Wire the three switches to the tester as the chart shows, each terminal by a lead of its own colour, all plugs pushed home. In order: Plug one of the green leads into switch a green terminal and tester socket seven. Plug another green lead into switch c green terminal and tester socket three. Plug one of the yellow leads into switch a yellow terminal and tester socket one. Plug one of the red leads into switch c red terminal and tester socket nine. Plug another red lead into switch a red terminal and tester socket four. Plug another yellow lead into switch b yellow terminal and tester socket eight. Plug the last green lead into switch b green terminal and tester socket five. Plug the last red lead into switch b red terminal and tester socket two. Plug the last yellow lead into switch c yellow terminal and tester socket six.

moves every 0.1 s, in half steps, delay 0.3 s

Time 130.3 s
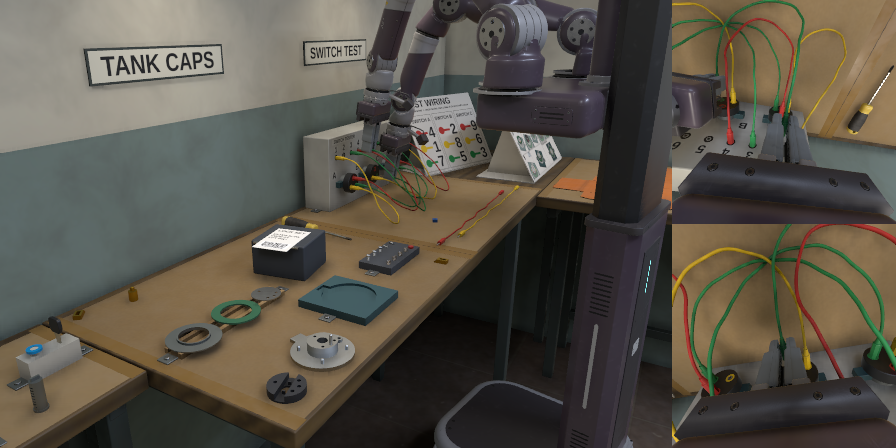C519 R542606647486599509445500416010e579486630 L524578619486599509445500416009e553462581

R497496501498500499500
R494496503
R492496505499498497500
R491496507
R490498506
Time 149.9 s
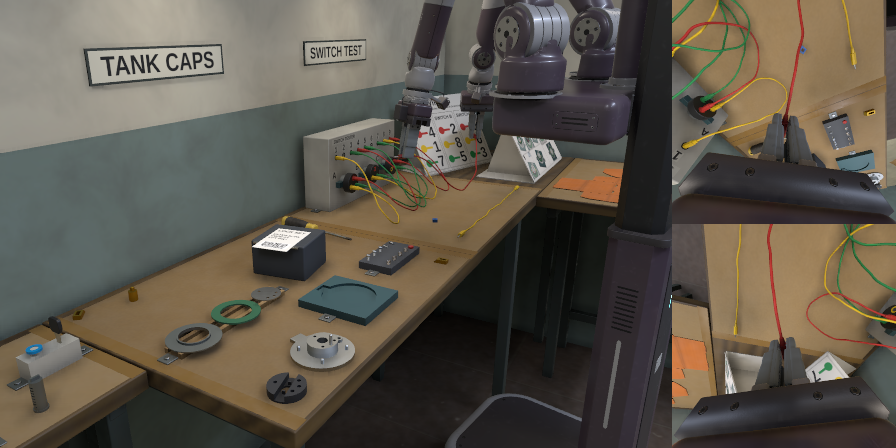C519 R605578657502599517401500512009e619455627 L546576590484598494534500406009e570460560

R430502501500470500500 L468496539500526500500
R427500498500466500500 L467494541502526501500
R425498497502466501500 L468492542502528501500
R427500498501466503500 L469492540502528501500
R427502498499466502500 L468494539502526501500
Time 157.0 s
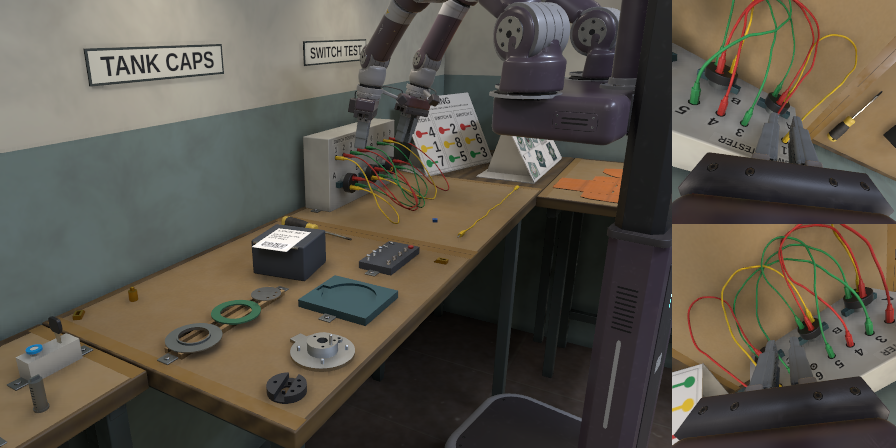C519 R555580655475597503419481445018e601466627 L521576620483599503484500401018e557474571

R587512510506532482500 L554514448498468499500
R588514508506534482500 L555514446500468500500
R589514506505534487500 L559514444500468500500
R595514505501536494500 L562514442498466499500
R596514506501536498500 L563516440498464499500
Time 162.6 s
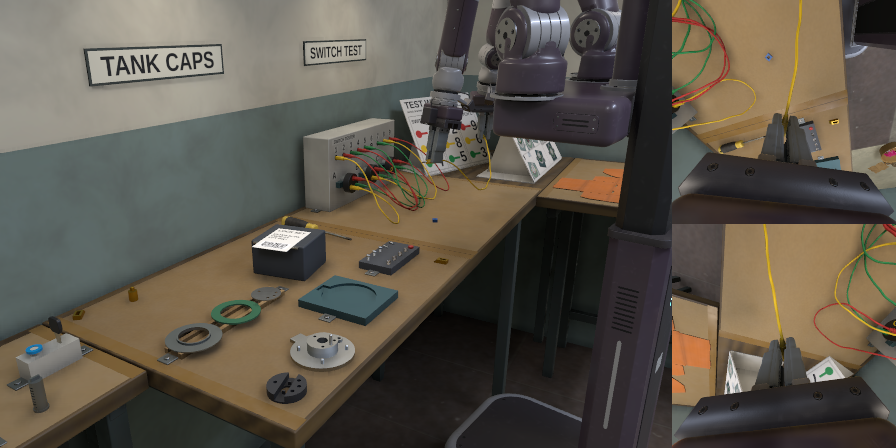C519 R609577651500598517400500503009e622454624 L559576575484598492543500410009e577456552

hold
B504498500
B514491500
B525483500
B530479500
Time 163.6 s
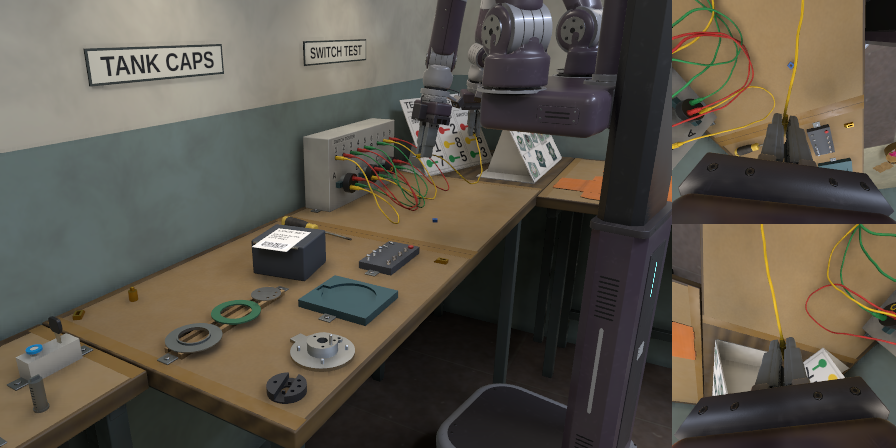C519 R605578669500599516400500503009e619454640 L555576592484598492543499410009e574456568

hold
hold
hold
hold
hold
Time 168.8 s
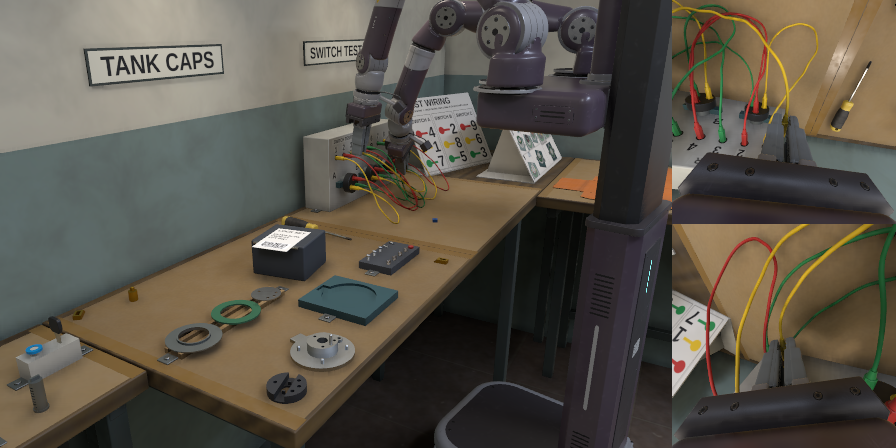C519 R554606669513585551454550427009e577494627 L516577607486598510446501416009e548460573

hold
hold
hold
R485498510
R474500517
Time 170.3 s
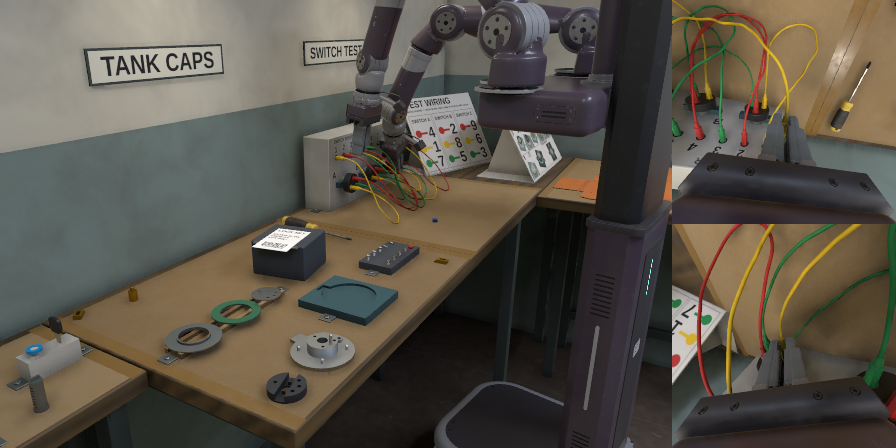C519 R550606671513585551454551427009e576497628 L516577607486599510446501416009e547461574

R500498500499500502510
R500498500499500502505
hold
hold
R501494498
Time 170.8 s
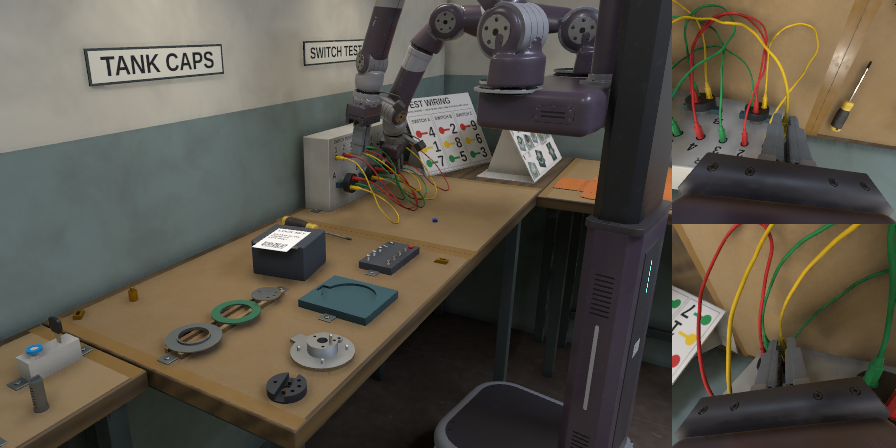C519 R550606671513585550453550427014e577497628 L516577607486598510446501416009e547461574

R497474485
R495448469
R492424454
R493410445
R500404449496502502500
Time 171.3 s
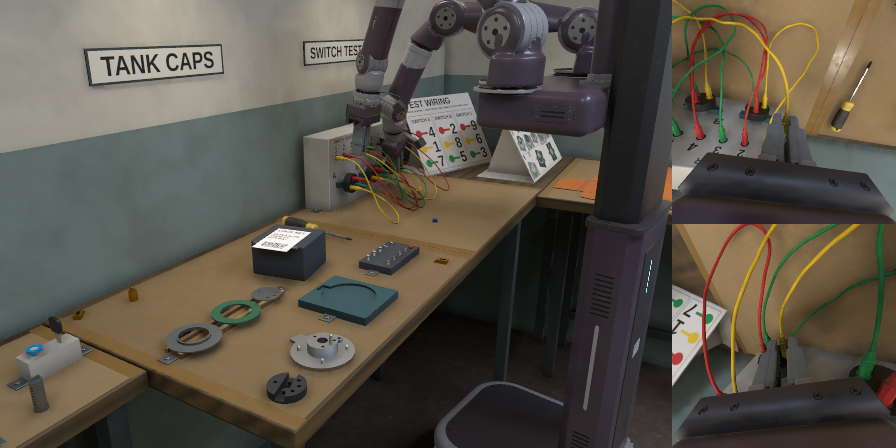C519 R550601668512585550453550427014e576491625 L516577607486599510446500416009e548461574

R513408461490504506500 L503498502
R530430492482506510500 L515498525
R545458522474508517500 L527498553
R555480541470510519500 L539498576
R558494551470512519500 L547500590
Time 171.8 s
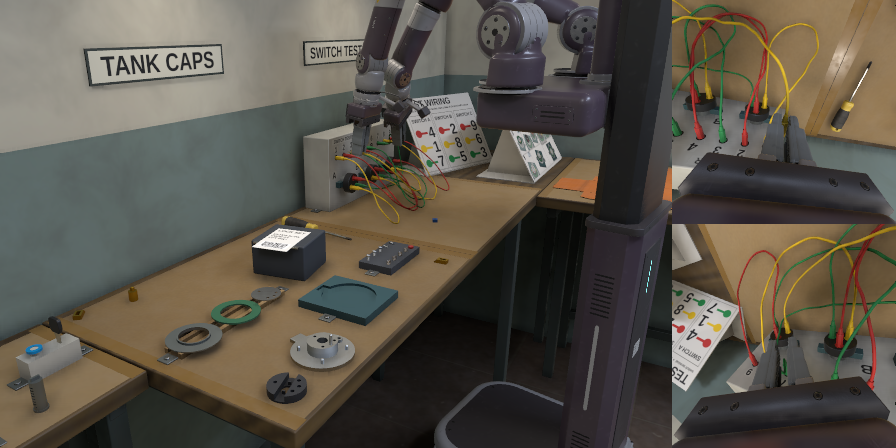C519 R551578658509589544449542425014e583467620 L517577609486599510446501416009e549461575

R556498551472510520500 L547500593
R550496548474510520500 L547498593
R542496539481508517500 L547498593
R532496528486506512500 L547498593
R517496515491502507500 L544502591
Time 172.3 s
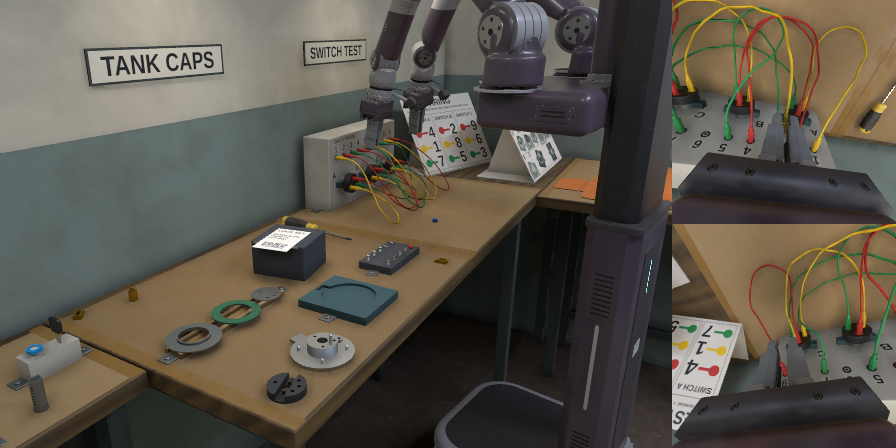C519 R565576671493598518437510423014e598458638 L529577633485599509446500416009e557467587

L536508584
R498498496500500500500 L515524562
R499498495 L493534535
L490524513502500501500
hold
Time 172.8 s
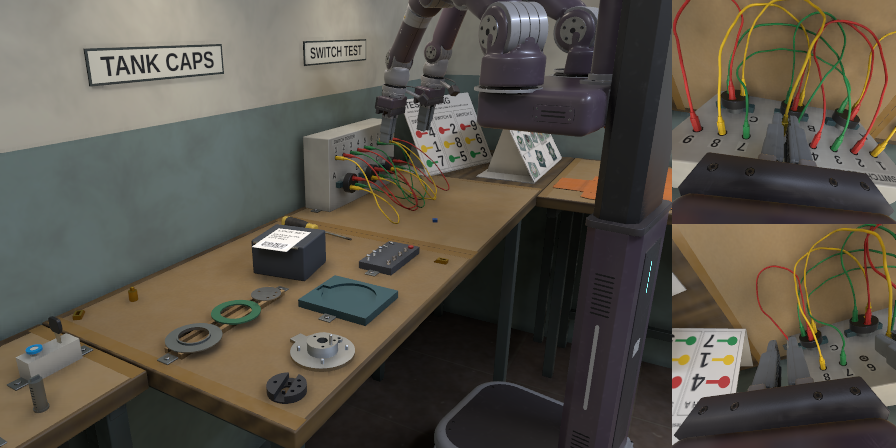C519 R569575676487598512434500425014e603458643 L540580657486599509446500416009e564481598

hold
hold
hold
hold
R498498496 L498498496
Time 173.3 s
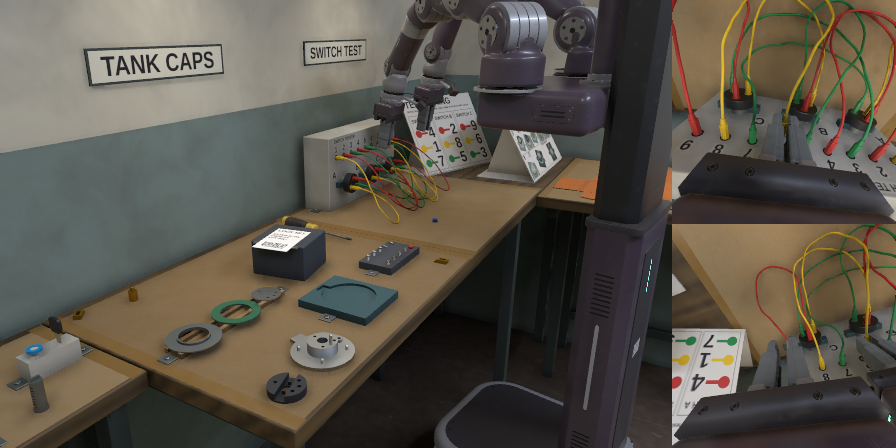C519 R569575676487598512434500425014e603458643 L538583659485598510446500416009e564485599

L498498496
hold
R500498496 L500498496
hold
hold
L497498501
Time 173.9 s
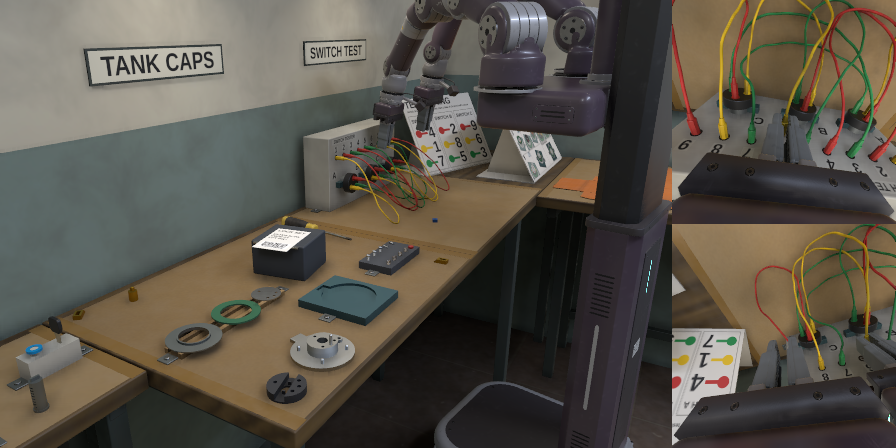C519 R569575675487598512434500425014e603458643 L538583658485598509446500416009e563485599

L497498505
L494498506
L492498505
L489500503
L485498505
L478498510
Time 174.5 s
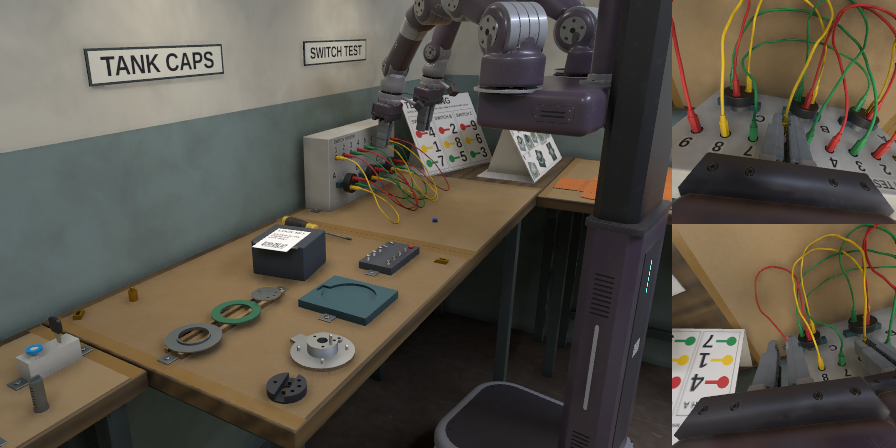C519 R569575675487598512434500425014e603458643 L537583660485599509446500416009e563487600

L470498515
L470498515
L470498515
hold
L480498511
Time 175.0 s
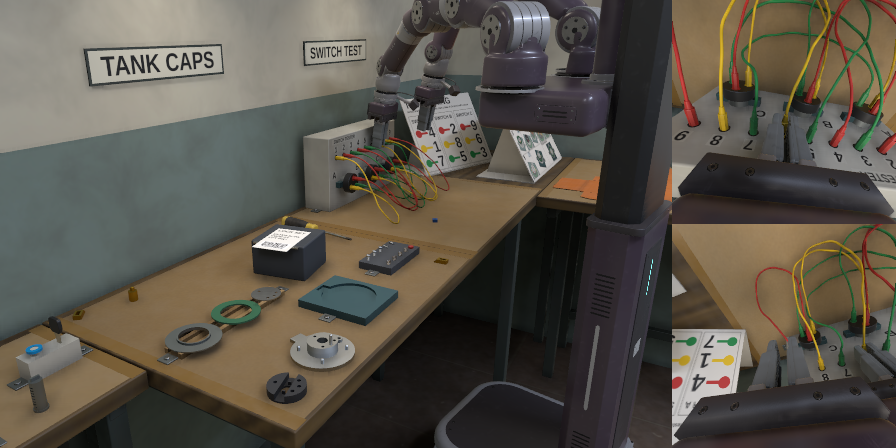C519 R570575675487598512434500425014e603458643 L534583662487599508446500416009e560493600

L488498505
L497498498
L499498497
hold
hold
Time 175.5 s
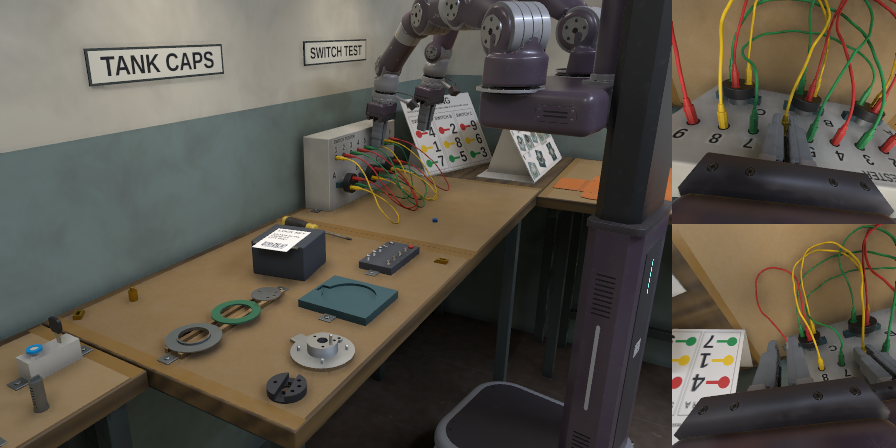C519 R569575675487598512434500425014e603458643 L534584662487599509446500416009e561492600

L488496505
L479496508
L474498513
L473498514
L473498514
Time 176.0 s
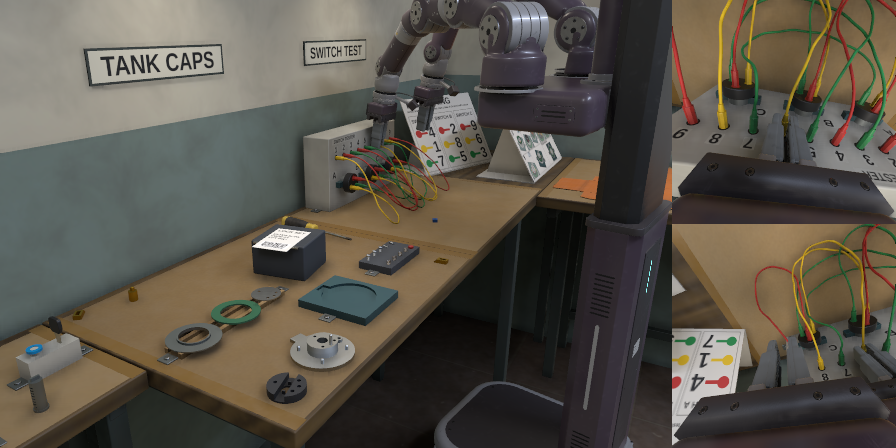C519 R570575675487598512434500425014e603458643 L534584662487599508446500416009e560493600

L474498513
L488498505
L499498497
L500496496
L500496496
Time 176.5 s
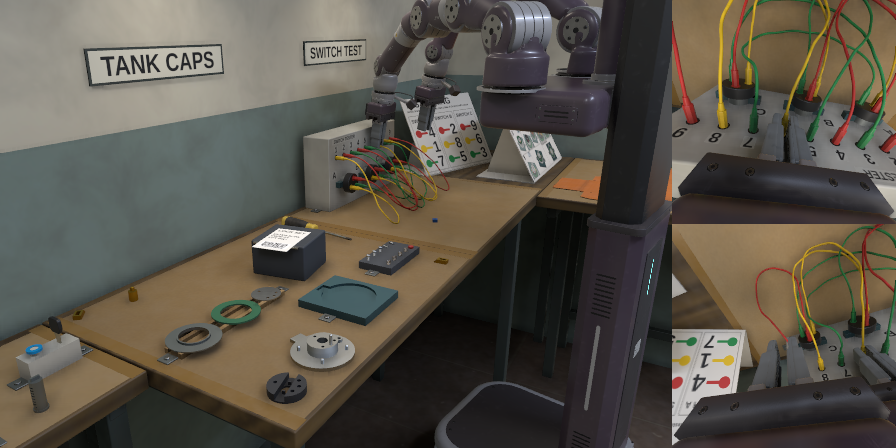C519 R570575675487598512434500425014e603458643 L533584662487599508446500416009e560493600

hold
hold
L500496496502498501510
L500496496502498501508
L500492496
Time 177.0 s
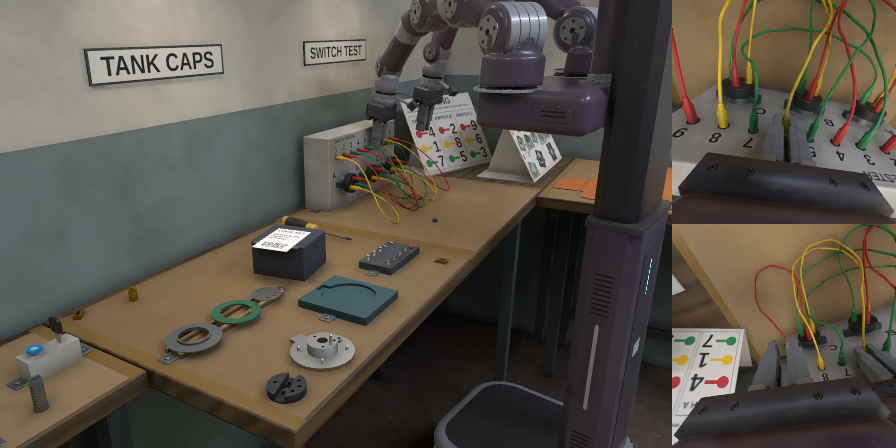C519 R569575675487598512434500425014e603458643 L533584662486599509446500416009e561491600

L506472494
R503496499500498500500 L514450488
R518488501500494500500 L532442465
R533478503500492500500 L547448440
R543470507502490501500 L555456426
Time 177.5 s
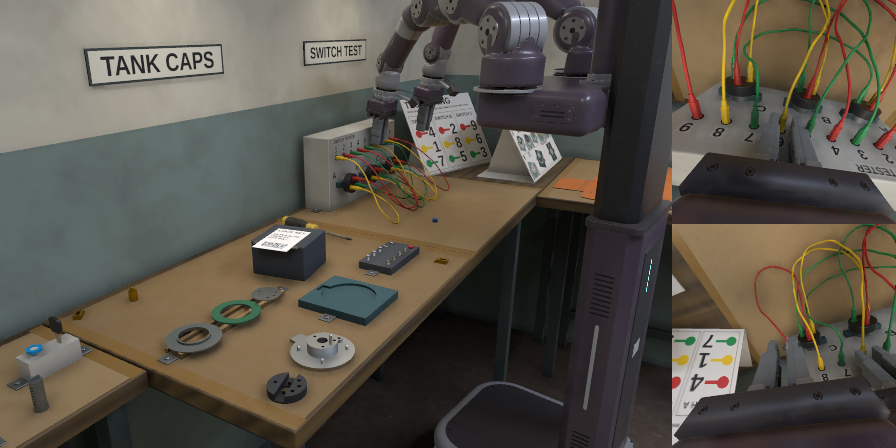C519 R569575675487598512435500424014e603458643 L535578661485598510446501416017e562484599

R547468507500488500500 L557462420
R546468509500490500500 L555466419
R543470509500490500500 L552468424
R538476506501492498500 L544474438
R528482503501494498500 L533482452
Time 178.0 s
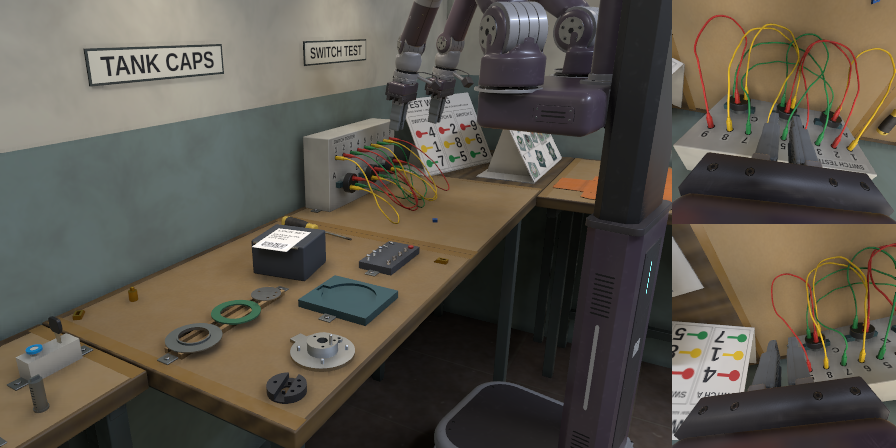C519 R580568678485598511442500418014e612450644 L549566642485598511446501416017e570461588

R513490501 L517492471
hold
R501498498
hold
hold
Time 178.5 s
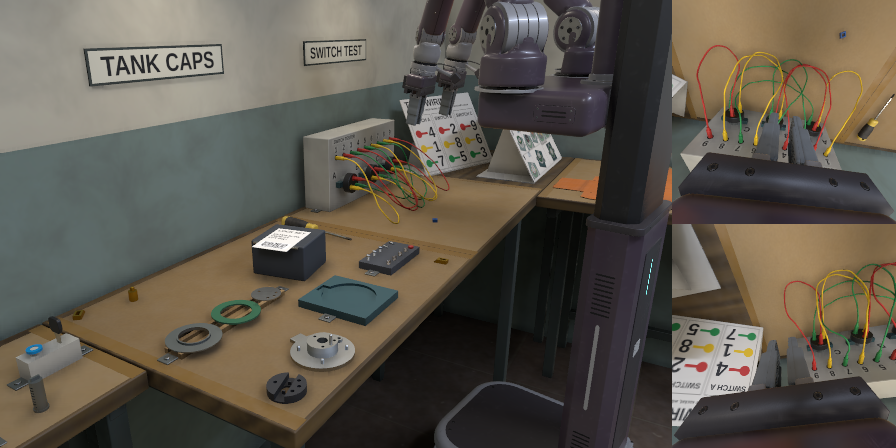C519 R586564679485598510446500416014e617447643 L556562632485598510446501416017e574453581

hold
L502496497
R502498497 L504496498
hold
hold
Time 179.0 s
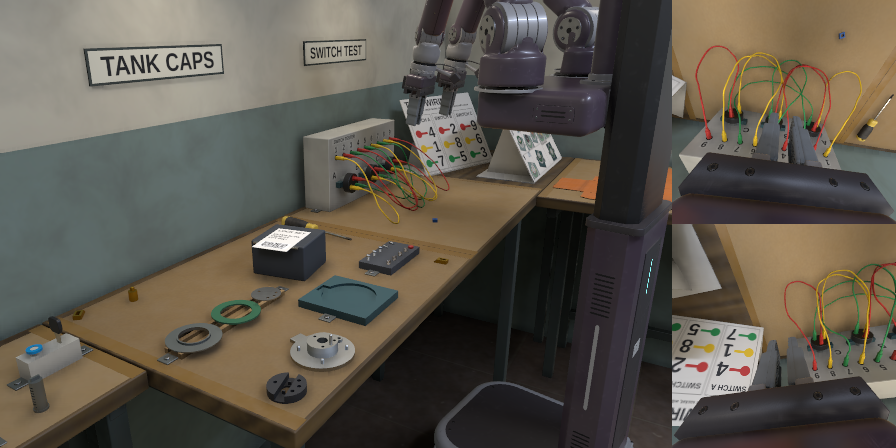C519 R586564679485598510446501416014e617447643 L556562632486598510447500416017e574453581

hold
hold
hold
hold
hold
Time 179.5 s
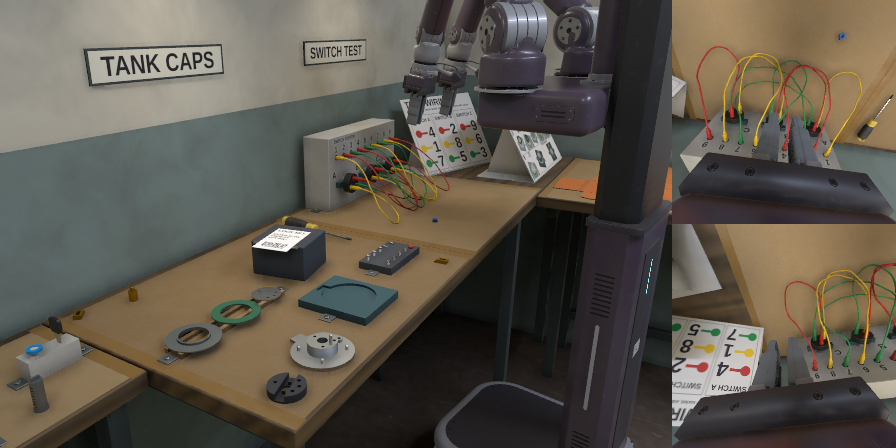C519 R587564679485598510446501416014e617447643 L556562632486598510447500415017e574453581

hold
hold
hold
hold
hold
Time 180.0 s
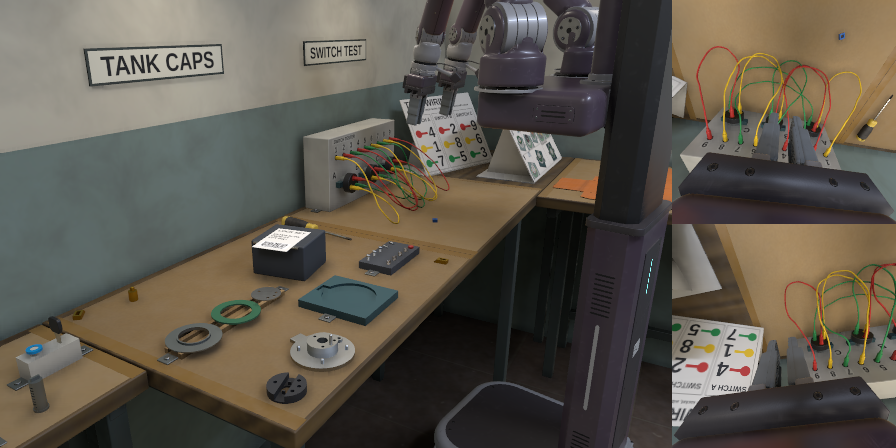C519 R587564679485598510446501416014e617447643 L556562632486598510447500415017e574453581

done
